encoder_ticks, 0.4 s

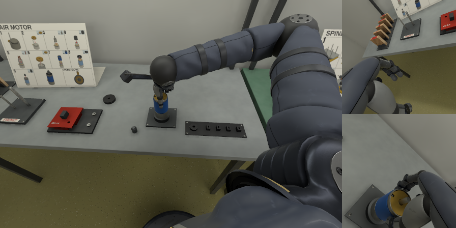R joints 106 52 -110 125 57 -85 104, 500 -225 118, 0 1 -100, 89 -46 -1, 51, tips 15 13 124, 24 79 125, 6 79 125, -10 43 56, -22 41 51. L joints 76 97 -59 120 85 -70 26, 435 431 222, 0 -1 -100, -100 0 0, 56, tips 15 -11 124, 24 -82 126, 7 -82 125, -10 -41 66, -21 -39 59. Torso joints 671. Base. Head -31 50. Camera 116 -40 529, 55 -33 -76, -52 -86 0
3249,2640,799,3469,2699,1080,3226,51,15,13,124,24,79,125,6,79,125,-10,43,56,-22,41,51,2913,3151,1381,3413,3016,1246,2343,56,15,-11,124,24,-82,126,7,-82,125,-10,-41,66,-21,-39,59,671,0,0,2048,1693,2615

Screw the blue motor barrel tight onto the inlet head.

3281,2433,741,3266,2993,861,3762,36,18,36,120,23,67,123,6,68,122,-11,42,56,-21,41,52,2912,3151,1380,3412,3016,1247,2343,56,15,-11,124,24,-82,126,7,-82,125,-10,-41,66,-21,-39,59,672,0,0,2048,1693,2615
